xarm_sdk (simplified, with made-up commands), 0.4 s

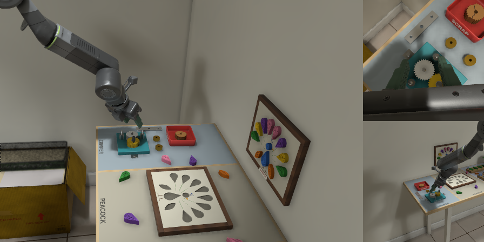R 597 354 83, 27 50 -82, 90 -44 3, 49. Camera 771 -696 680, 0 88 -48, 99 5 10
arm.set_servo_cartesian([597.5, 354.2, 82.8, 177.7, -34.8, 65.4])
arm.set_gripper_position(376)

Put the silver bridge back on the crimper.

arm.set_servo_cartesian([602.4, 366.4, 96.9, 151.7, -17.0, 103.4])
